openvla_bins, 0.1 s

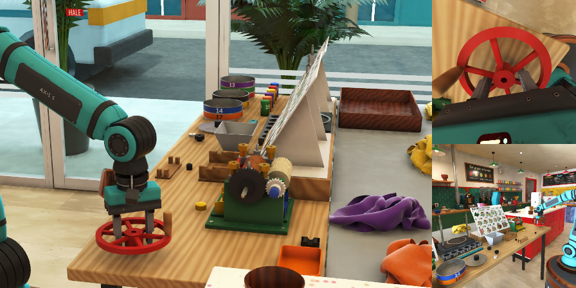R -174 203 1368, -1 95 30, -94 10 -34, 54. Base. Camera 1414, 1 -96 -30

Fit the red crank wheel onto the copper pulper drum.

129 120 128 131 134 140 33 128 128 128
